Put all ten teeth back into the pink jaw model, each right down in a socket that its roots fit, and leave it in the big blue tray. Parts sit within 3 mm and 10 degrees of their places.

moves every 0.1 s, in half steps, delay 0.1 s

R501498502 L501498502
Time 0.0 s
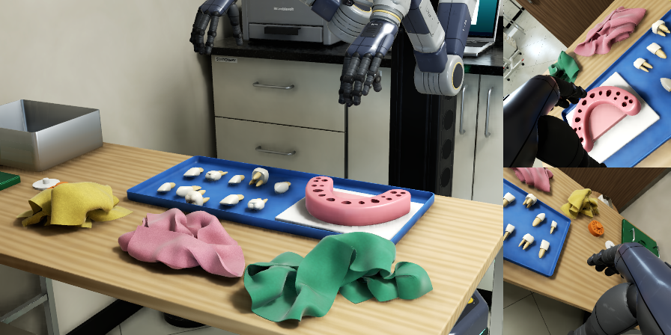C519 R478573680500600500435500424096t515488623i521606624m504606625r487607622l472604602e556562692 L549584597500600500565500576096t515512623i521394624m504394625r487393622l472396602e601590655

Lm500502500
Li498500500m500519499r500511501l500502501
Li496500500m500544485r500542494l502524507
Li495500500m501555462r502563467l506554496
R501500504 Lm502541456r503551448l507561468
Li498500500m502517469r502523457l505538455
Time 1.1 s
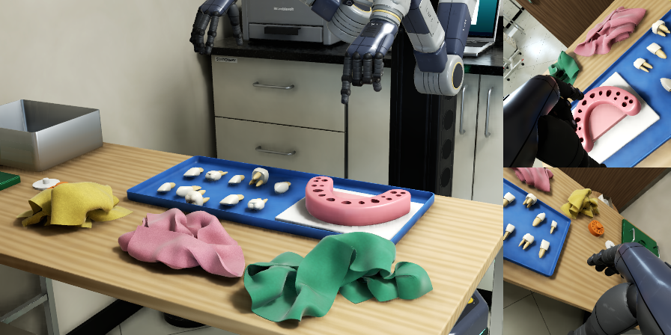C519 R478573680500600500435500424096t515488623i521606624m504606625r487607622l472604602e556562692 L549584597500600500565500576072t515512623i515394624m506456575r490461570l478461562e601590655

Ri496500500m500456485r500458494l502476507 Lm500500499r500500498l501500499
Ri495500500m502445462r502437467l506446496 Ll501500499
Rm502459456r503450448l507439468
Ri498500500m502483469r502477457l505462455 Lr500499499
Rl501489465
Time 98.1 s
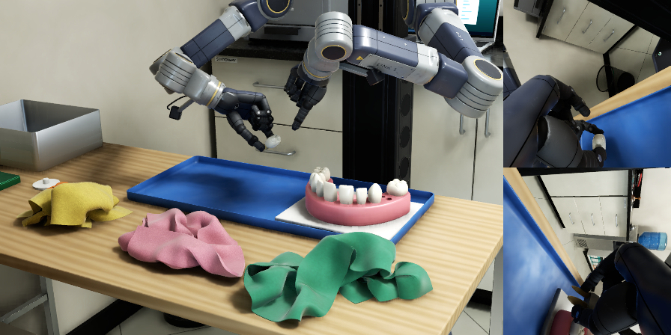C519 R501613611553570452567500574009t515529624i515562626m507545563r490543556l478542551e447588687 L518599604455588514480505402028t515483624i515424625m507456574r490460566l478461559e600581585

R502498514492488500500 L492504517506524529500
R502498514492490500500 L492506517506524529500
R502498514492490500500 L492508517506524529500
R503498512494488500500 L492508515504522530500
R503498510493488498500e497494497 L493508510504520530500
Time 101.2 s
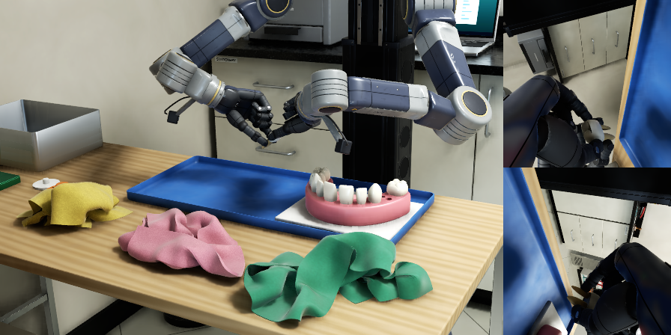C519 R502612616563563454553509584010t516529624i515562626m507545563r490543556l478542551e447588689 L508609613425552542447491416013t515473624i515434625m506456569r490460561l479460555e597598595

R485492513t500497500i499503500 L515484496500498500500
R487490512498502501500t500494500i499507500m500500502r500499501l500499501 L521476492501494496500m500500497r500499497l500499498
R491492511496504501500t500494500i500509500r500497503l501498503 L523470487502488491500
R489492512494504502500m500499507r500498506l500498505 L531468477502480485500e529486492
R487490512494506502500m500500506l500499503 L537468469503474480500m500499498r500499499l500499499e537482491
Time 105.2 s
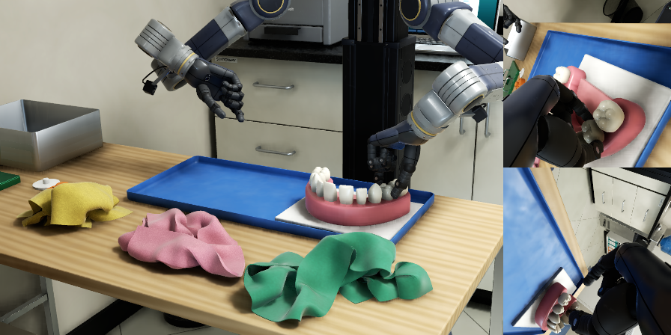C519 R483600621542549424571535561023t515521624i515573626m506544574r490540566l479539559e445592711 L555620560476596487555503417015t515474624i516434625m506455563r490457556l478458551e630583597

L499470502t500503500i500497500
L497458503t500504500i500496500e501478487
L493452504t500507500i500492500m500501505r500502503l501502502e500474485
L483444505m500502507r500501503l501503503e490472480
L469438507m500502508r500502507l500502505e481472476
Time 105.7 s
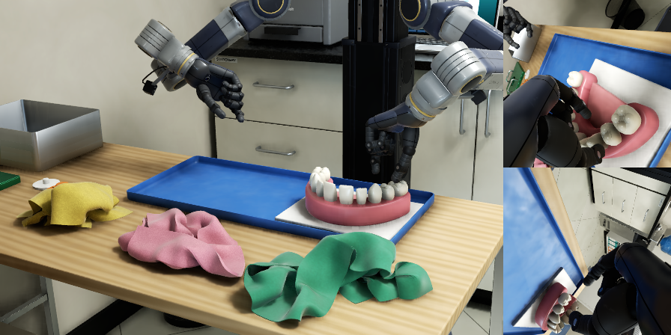C519 R483600621542549424571535561023t515521624i515573626m506544574r490540566l479539559e444592711 L554611560476596487555503417025t515481624i516426625m507456566r490458558l479460552e630579595

L457436508m500500506r500501505e473468472
L445438512m500499504r500500504l500500503e464468469
L437444512i499500500r500500502e458468468
L433450513r500500502l501500502e454472471
L437458512m500500501e453474474
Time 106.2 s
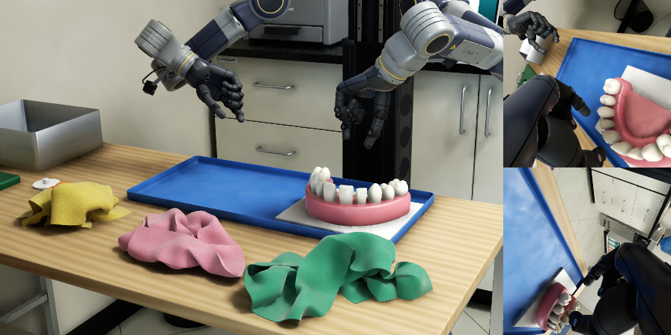C519 R483600621542549424571535561023t515521624i515573626m506544574r490540566l479539559e444592711 L540595562476596487555503417028t515483624i515424625m506456573r490459564l478461557e623571587

L445466510r500500502l501500502e457478479
L457476508l500500501e465484485
L471484506e476486490
R501500502 L487492504e488492495
L497498503e493500498
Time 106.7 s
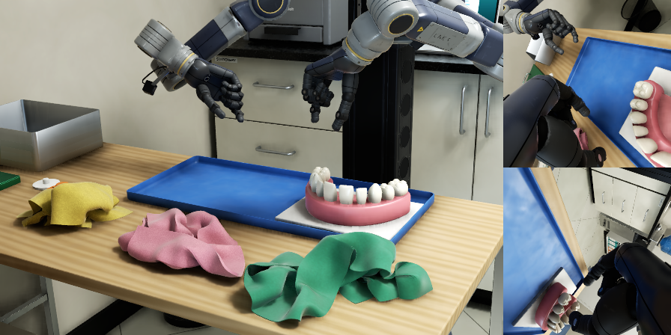C519 R483600621542549424571535561023t515521624i515573626m506544574r490540566l479539559e444592711 L528588564476596487555503417028t515483624i515424625m506456574r490459566l479461559e613565582

hold
hold
hold
hold
hold
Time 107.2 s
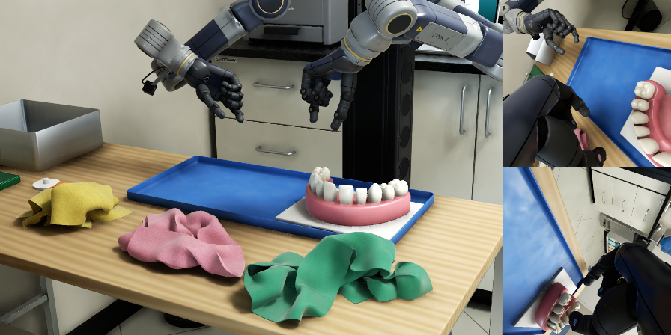C519 R483600621542549424571535561023t515521624i515573626m506544574r490540566l479539559e444592711 L527588564476596487555503417028t515483624i515424625m506456574r490459566l478461559e612565582

hold
hold
hold
hold
hold
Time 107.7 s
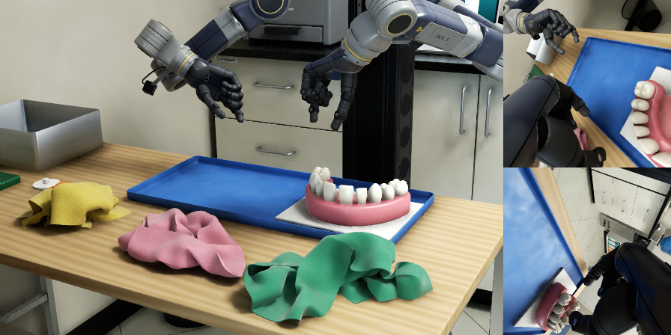C519 R483600621542549424571535561023t515521624i515573626m506544574r490540566l479539559e444592711 L527588564476596487555503417028t515483624i515424625m506456574r490459566l478461559e612565582

done
